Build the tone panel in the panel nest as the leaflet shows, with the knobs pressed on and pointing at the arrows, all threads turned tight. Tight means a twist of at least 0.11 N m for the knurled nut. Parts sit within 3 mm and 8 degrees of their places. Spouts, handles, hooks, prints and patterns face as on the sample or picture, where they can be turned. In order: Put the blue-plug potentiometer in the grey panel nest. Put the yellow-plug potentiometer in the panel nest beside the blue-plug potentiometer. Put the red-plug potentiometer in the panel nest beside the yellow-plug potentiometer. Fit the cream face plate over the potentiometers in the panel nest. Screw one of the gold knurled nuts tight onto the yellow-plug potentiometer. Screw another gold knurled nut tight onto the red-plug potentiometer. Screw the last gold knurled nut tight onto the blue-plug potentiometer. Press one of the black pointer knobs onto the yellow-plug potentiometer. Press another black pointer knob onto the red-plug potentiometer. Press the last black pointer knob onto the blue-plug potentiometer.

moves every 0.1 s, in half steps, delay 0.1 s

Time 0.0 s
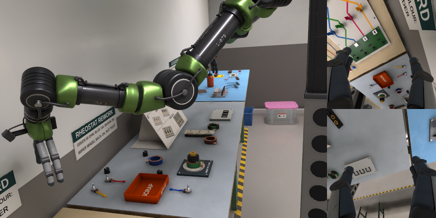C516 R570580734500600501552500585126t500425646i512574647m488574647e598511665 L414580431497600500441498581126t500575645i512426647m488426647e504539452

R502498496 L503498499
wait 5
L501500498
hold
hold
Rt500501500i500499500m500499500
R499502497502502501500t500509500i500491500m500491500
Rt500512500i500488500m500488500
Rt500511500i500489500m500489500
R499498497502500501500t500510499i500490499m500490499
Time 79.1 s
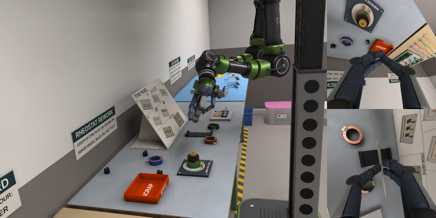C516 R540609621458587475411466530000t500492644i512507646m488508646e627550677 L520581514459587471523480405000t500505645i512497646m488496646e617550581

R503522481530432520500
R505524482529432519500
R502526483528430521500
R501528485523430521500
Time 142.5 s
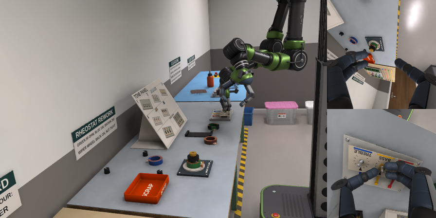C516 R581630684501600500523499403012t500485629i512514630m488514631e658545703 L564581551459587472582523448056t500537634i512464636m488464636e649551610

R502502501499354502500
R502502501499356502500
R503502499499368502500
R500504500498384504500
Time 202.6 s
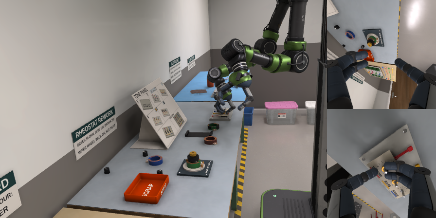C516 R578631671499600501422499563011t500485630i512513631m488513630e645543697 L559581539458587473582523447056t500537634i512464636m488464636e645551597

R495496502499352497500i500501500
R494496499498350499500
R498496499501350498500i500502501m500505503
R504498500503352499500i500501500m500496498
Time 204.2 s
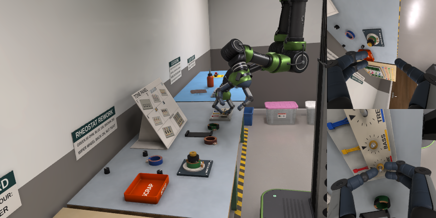C516 R577631671502600501593498464012t500485630i512514631m488514631e667549696 L559581539458587473582523447056t500537634i512464636m488464636e645551597

R500504500498404504500
R500502500499436502500
R501500503
hold
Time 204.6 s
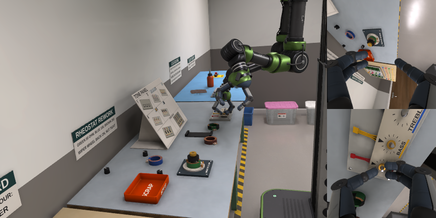C516 R577631671501600500599499515013t500485630i512514631m488514631e672550699 L559581539458587473582523447056t500537634i512464636m488464636e645551597

hold
hold
Rt500505500m500495500
hold
Rt500505500m500495500
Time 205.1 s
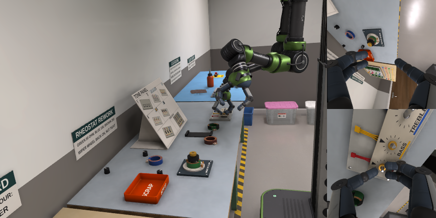C516 R577631671501600500599499517011t500485630i512515631m488513631e672550700 L559581539458587473582523447056t500537634i512464636m488464636e645551597

Rt500505500m500494500
Rt500501500m500494500
Rt500501499i500498499m500499499
Rt500503497i500496498m500500498
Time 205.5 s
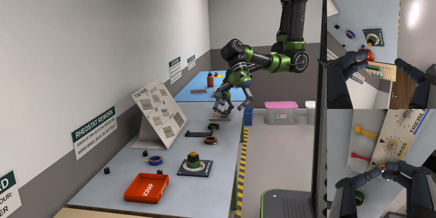C516 R576631671501600500599499517003t500490630i512515631m488506631e672550700 L559581539458587473582523447056t500537634i512464636m488464636e645551597

Rt500505496i500494497m500499497
hold
Rt500504498i500495498
Rm500499500
hold
R502500501499508502500
R504500502500536500500i500494497
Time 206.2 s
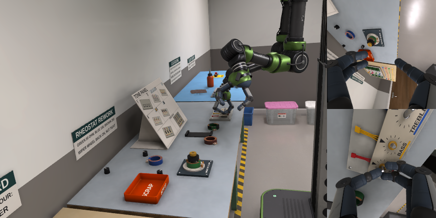C516 R577631671501600500599499517000t500493628i512515631m488505628e672550700 L559581539458587473582523447056t500537634i512464636m488464636e645551597

R504500502500568500500
R504500502500594500500
R504500502500616500500
R502500501502634501500
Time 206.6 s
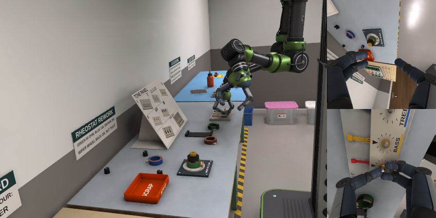C516 R577631671501600500599499486000t500493628i512515631m488504629e671550698 L559581539458587473582523447056t500537634i512464636m488464636e645551597

R501500503502644501500
R502500501502648501500
R504500502502648501500
R504500500502648501500
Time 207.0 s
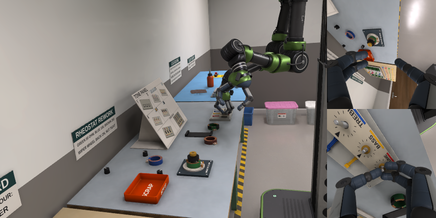C516 R577631672500600499558499419000t500492628i512514631m488504628e661548693 L559581539458587473582523447056t500537634i512464636m488464636e645551597

R505500498501646498500i500495498
R506500496499646497500
R506502496499646497500i500496498
R505502494498648499500
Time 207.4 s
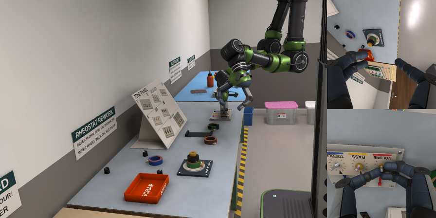C516 R577631672499600500476500403000t500491628i512513631m488504628e646542687 L559581539458587473582523447056t500537634i512464636m488464636e645551597

R506502492498648499500
R505502491498648499500
R503502490496648498500
R499502488496648500500i500497499
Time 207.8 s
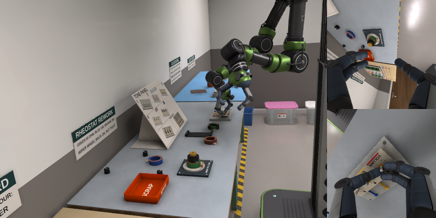C516 R578631673499600502406500465001t500491628i512513630m488504628e635536689 L559581540458587473582523447056t500537634i512464636m488464636e645551597

R497502487496648500500
R498502490497648501500
R497502492497648501500i500497498
R496502494496648503500
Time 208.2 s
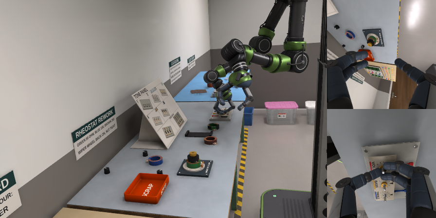C516 R578631672500600502408499539000t500493627i512512630m488504628e638539694 L559581539458587473582523447056t500537634i512464636m488464636e645551597

R496500494496648503500
R497500496496648503500
R497500496496648503500
R497500496496648503500
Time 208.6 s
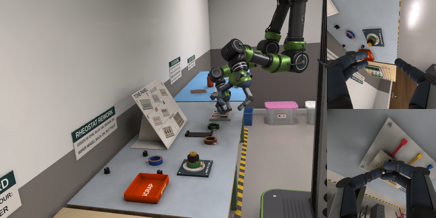C516 R577632671501600502469498595000t500493627i512512630m488505629e652545699 L559581539458587473582523447056t500537634i512464636m488464636e645551597

R498500499498646504500
R500500500498640504500
R500500500498628504500
R501500498498616504500
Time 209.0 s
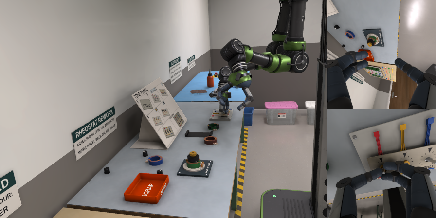C516 R577632671502600502552498586000t500493627i512512630m488505629e666549700 L559581539458587473582523447056t500537634i512464636m488464636e645551597

R498500499497596505500
R499500497499562506500
hold
R499500497499510502500
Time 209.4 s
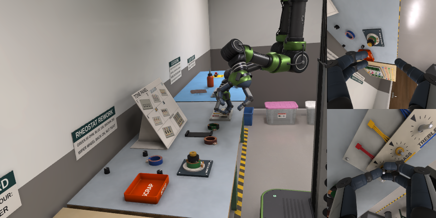C516 R577632671501600500590499543000t500494627i512512630m488505629e672550700 L559581539458587473582523447056t500537634i512464636m488464636e645551597

hold
hold
hold
R501498498
R501498498499494502500t500499500i500498499m500502500
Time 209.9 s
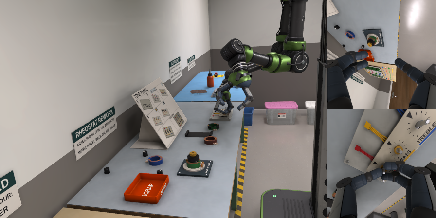C516 R577632671501600500592499538000t500494627i512513630m488505629e672550700 L559581539458587473582523447056t500537634i512464636m488464636e645551597

R503496499500468500500t500494502i500500501m500507501
R503494499500436500500t500491503i500501501m500509502
R501492498500408500500m500510502
R501492498497388501500i500501500m500509503
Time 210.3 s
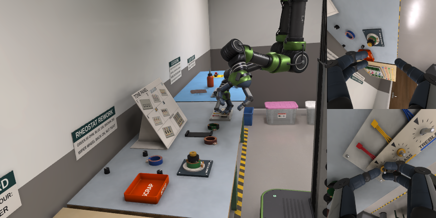C516 R577631671501600501582498558007t500487629i512514631m488509629e672550700 L559581539458587473582523447056t500537634i512464636m488464636e645551597

R501492498497376501500m500505501
R500492500497366501500m500501501
R500496500497362501500m500499500
R500496500497360501500
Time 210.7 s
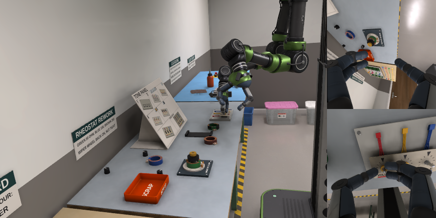C516 R577630671500600501512499599013t500485630i512515631m488515631e661548700 L559581539458587473582523447056t500537634i512464636m488464636e645551597

R503498499498358499500
R504498502498358499500
R504498502499358497500
R504498502501360498500
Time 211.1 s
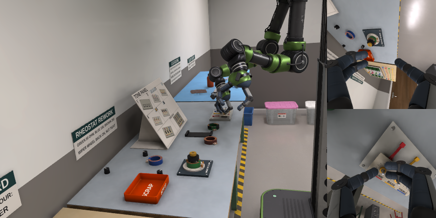C516 R577630671499600500435500576013t500485630i512515631m488515631e646543697 L559581539458587473582523447056t500537634i512464636m488464636e645551597

R504496502501360498500
R504496502500360500500
R504496502500360500500
R504498502500360500500
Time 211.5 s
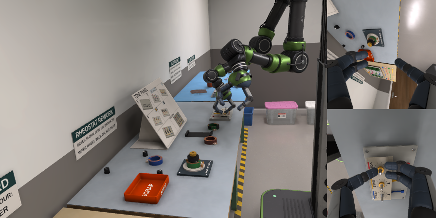C516 R577630671499600500400499503013t500485630i512515631m488515631e636537691 L559581539458587473582523447056t500537634i512464636m488464636e645551597

R504498502501360498500
R504498502501360498500
R501498503502360501500
R503498504502360501500
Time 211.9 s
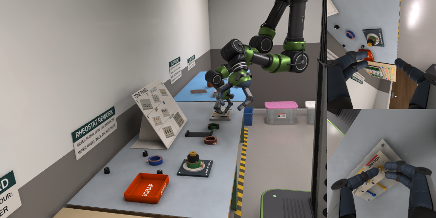C516 R577630671500600499430499429013t500485630i512515631m488515631e638538687 L559581539458587473582523447056t500537634i512464636m488464636e645551597

R503498504502360501500
R504498502502358501500
R502500501500358500500
R502500501500360500500
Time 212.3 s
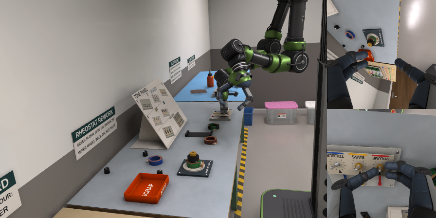C516 R577630671500600499495499400013t500485630i512515631m488515631e648543687 L559581539458587473582523447056t500537634i512464636m488464636e645551597

R502502501500360500500
R502504501501360503500
R502506501501370503500
R501506503500410504500
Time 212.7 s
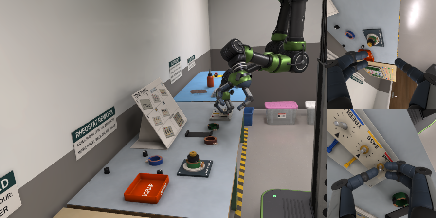C516 R577631671501600500577499436013t500485630i512515631m488515631e664549694 L559581539458587473582523447056t500537634i512464636m488464636e645551597

R501506503
R502504501
hold
hold
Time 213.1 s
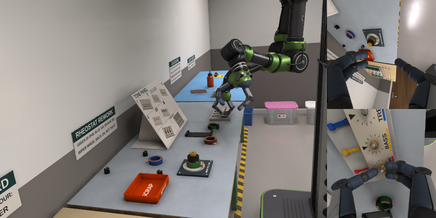C516 R576632671500600500588500453013t500485630i512515631m488515631e667549696 L559581539458587473582523447056t500537634i512464636m488464636e645551597

hold
hold
Rt500505500i500495500m500495500
hold
Rt500506500i500495500m500495500
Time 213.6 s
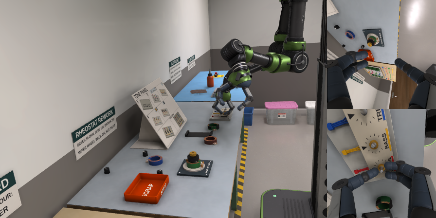C516 R577632671500600500588500452007t500488630i512513631m488512631e668549696 L559581539458587473582523447056t500537634i512464636m488464636e645551597

Rt500500499i500500499m500495499
Rm500495500
Rt500502499i500498499m500500499
Rt500505498i500496498m500500499
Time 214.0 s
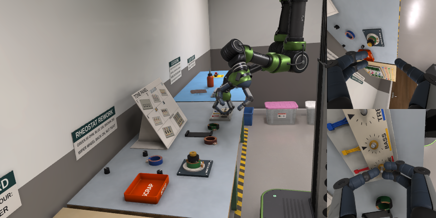C516 R577632671500600500588500452005t500488630i512513631m488507631e668549696 L559581539458587473582523447056t500537634i512464636m488464636e645551597

Rt500507497i500494498m500499498
Ri500493497m500497499
Rt500505497
hold
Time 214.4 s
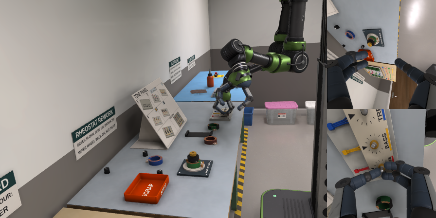C516 R577632671500600500588500452001t500491628i512513632m488506629e667549696 L559581539458587473582523447056t500537634i512464636m488464636e645551597

hold
R504500502500510500500
R504500502500550500500
R504500502498594499500
R504500502500626500500
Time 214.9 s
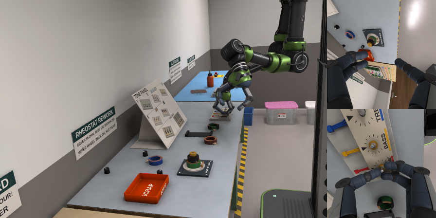C516 R577632671500600500580500440001t500491628i512513632m488505629e664549694 L559581539458587473582523447056t500537634i512464636m488464636e645551597

R504500502500638500500
R504500502503640499500
R504500500501640498500
R504500500501640498500
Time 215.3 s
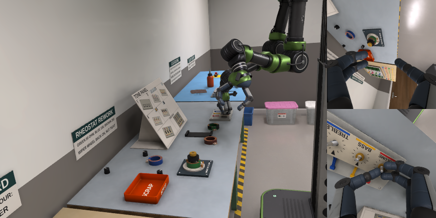C516 R577632672499600499513500401001t500491628i512513632m488505629e651544688 L559581539458587473582523447056t500537634i512464636m488464636e645551597

R505500498501640498500
R504500496501642498500
R505500494499642497500
R504502493498642499500i500495497
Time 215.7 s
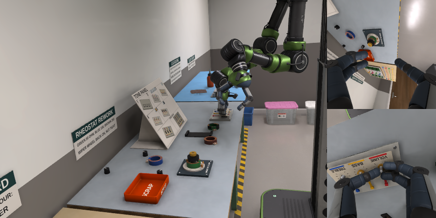C516 R577632672499600500444500417001t500490628i512511631m488505629e640539686 L559581540458587473582523447056t500537634i512464636m488464636e645551597

R502502492498640499500i500496498
R499502493498640499500
R499502493498642499500
R499502493497642501500
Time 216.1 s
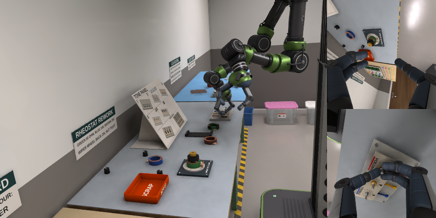C516 R578632672500600501400500496000t500491628i512509630m488505629e635536691 L559581539458587473582523447056t500537634i512464636m488464636e645551597

R499502493499642502500
R498502495499642502500i500497498
R498502495497642501500
R498502495496642503500
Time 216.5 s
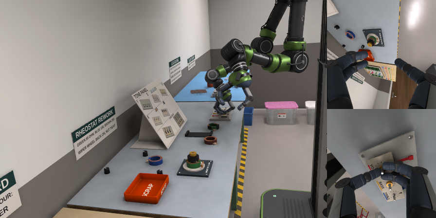C516 R578632672501600502422499563000t500492627i512510630m488505629e642541696 L559581539458587473582523447056t500537634i512464636m488464636e645551597

R496502494498642504500
R498502495499642502500
R497502496499642502500
R499502497498642504500t500502500i500494498
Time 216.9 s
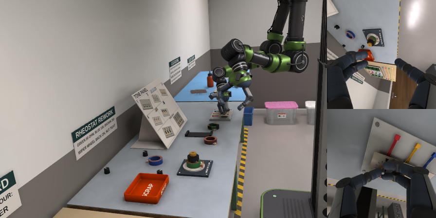C516 R577632671501600501494499600000t500493627i512511630m488506629e656547699 L559581539458587473582523447056t500537634i512464636m488464636e645551597

R499502497500638504500m500498499
R501502498500628504500i500495498
R501502498500614504500t500502499
R499502497498592504500
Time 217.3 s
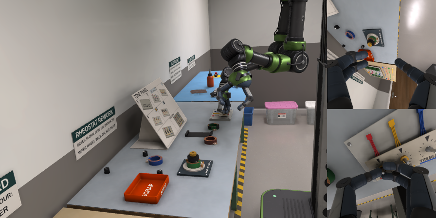C516 R577632671502600501568498573000t500493628i512511631m488506629e669550700 L559581539458587473582523447056t500537634i512464636m488464636e645551597

R499502497498558504500
hold
hold
hold
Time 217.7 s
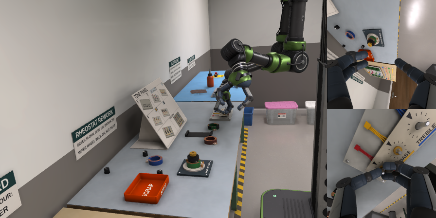C516 R577632672501600500592499539000t500493627i512511630m488506629e672550700 L559581540458587473582523447056t500537634i512464636m488464636e645551597

hold
R500498496t500501500i500497499
R500496496502496501500t500501500i500499500m500499500
R502494496502468501500t500499500i500501500m500501500
R502492496500436500500t500497500i500503500m500503500
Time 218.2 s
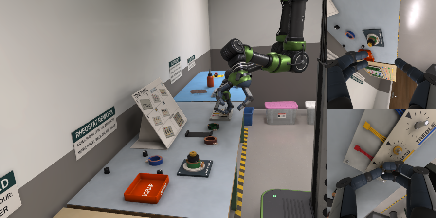C516 R577632671501600500592499540000t500493628i512512631m488506629e672550700 L559581539458587473582523447056t500537634i512464636m488464636e645551597

R501490498499406502500t500495500i500504500m500505500
R499490497499388502500
R501492498497374501500t500497500i500501499m500504500
R500494500497366501500t500497501i500499500m500503501
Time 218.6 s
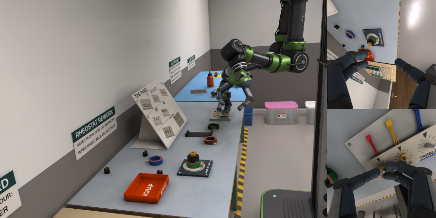C516 R577630671501600501558499581007t500488628i512516631m488510629e670550700 L559581539458587473582523447056t500537634i512464636m488464636e645551597

R500496500497364501500m500503501
R500498500497364501500t500498501i500499500
R502498501498364499500
R504498502500366500500t500499501
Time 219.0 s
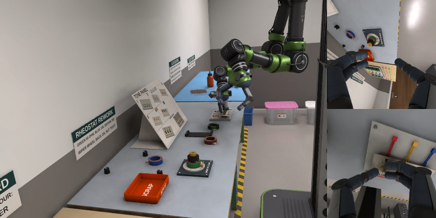C516 R577630671500600500482500598011t500486629i512515631m488513630e657547699 L559581539458587473582523447056t500537634i512464636m488464636e645551597

R504498502501366498500
R505500503501366498500
R504502502501364498500
R504504502501364498500
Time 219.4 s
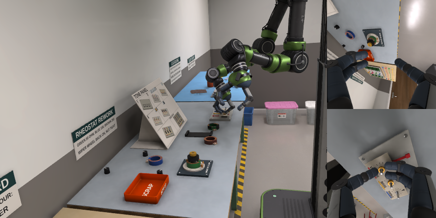C516 R577630671499600500417499556012t500485629i512514631m488514630e643542696 L559581539458587473582523447056t500537634i512464636m488464636e645551597

R504504502501382498500
R504506500501422498500
R504506500
hold
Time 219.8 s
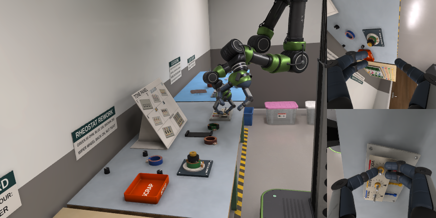C516 R577632671500600500400500497012t500485629i512514631m488514630e635537691 L559581539458587473582523447056t500537634i512464636m488464636e645551597

hold
hold
hold
R504500504
R507500508497500501500
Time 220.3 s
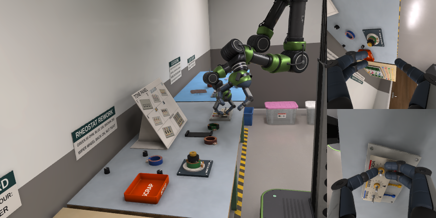C516 R577632671500600500400500495012t500485629i512514631m488514630e634536690 L559581539458587473582523447056t500537634i512464636m488464636e645551597

R509500509t500499500
hold
hold
hold
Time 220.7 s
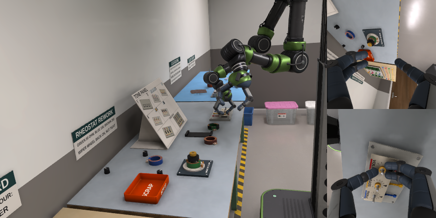C516 R578632672500600499400500495012t500485629i512514631m488514630e635537691 L559581539458587473582523447056t500537634i512464636m488464636e645551597

hold
Rt500504500i500495500m500496500
hold
Rt500505500i500495500m500495500
Rt500505500i500495500m500495500
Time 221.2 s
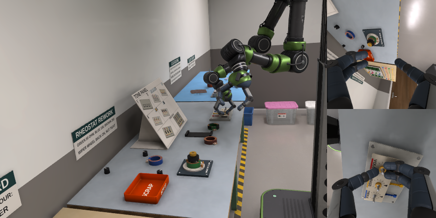C516 R578632672500600499400500495007t500487629i512511631m488511630e635537691 L559581539458587473582523447056t500537634i512464636m488464636e645551597

Rt500499500i500495500m500495500
Rt500499500i500494500m500495500
Rt500504498i500497498m500498498
Rm500498498
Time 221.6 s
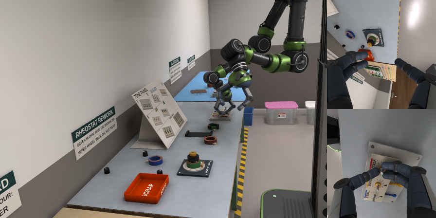C516 R578632672500600499400500495003t500487630i512507632m488507631e635537691 L559581539458587473582523447056t500537634i512464636m488464636e645551597

hold
hold
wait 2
R502502501500512500500
R502504501500524500500
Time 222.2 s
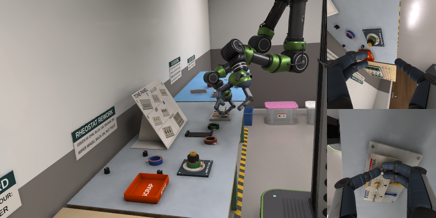C516 R578632672500600499400500495002t500490629i512509631m488509631e636537691 L559581539458587473582523447056t500537634i512464636m488464636e645551597

R502504501500534500500
R504504502500538500500
R504502502500538500500
R504504502500536500500
